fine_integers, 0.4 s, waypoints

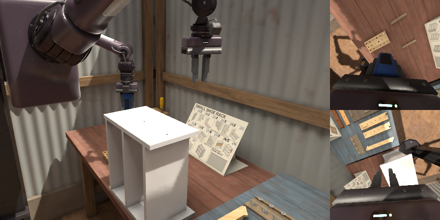R 447 -267 572, 0 1 -100, -97 25 0, 20. L 490 342 325, 0 2 -100, 82 -58 -1, 42. Base. Camera -59 -820 711, 54 79 -31, 83 -56 1
44677,-26678,57186,-19177,24813,52,2032,49026,34241,32523,-27761,-14386,-204,4179,0,0,0

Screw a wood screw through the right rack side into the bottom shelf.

44709,-26663,57164,-19184,24822,57,2032,51685,40307,25528,-28971,-11959,-265,3157,-5,-15,-4
